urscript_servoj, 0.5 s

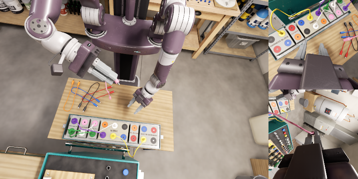R joints 3 12 5 99 -109 -66 -50, 495 -21 489, 29 85 -44, -38 52 76, 11. L joints -2 27 32 108 -56 -30 17, 482 83 140, 45 -43 -78, -69 -72 0, 44. Torso joints 814. Base. Camera 706 28 873, -42 6 -90, -8 99 11
servoj([0.0593, 0.2010, 0.0862, 1.7349, -1.8941, -1.1519, -0.8774]) # right
rq_move(224) # right
servoj([-0.0295, 0.4687, 0.5587, 1.8919, -0.9739, -0.5315, 0.2892]) # left
rq_move(136) # left
set_torso([0.814])
set_base([0.000, 0.000, 0.0000])

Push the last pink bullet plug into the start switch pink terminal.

rq_move(255) # right
set_base([0.000, 0.000, 0.0002])
